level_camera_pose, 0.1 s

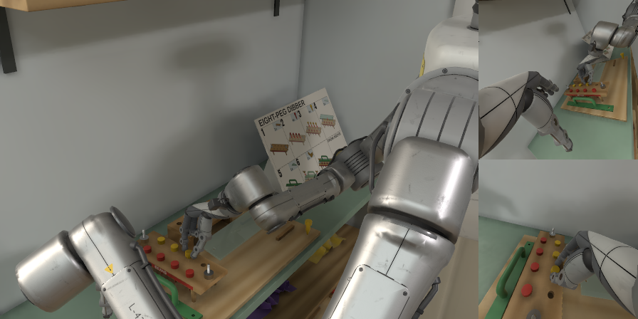R -101 675 904, -27 94 -23, -64 0 77, 8, tips 16 34 134, 17 69 136, 7 47 69, -11 46 60. L -205 540 643, 6 93 35, 12 34 -93, 104, tips 9 10 133, 25 -112 135, 7 -113 135, -11 -113 131. Camera 759, 1 44 90, 100 -2 0
R475669476473594477436500577008t500500500i500500500m500500500r500500500 L449635411506593535512534407104t500500500i500500500m500500500r500500500

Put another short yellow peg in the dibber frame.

R479666478473594478437500577015t499494500i500504500m500500504r500499504
